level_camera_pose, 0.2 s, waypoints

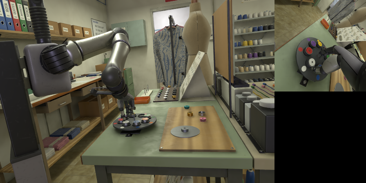R -72 250 766, 0 100 0, 38 0 93, 33, tips 12 16 105, 20 62 106, 6 62 105, -8 34 55. Base. Camera 304, -2 20 98, 99 11 0
R482562441500600500538500593033t500500500i500500500m500500500r500500500 B500500500

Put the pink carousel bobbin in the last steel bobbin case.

R505555441499600500537500593033
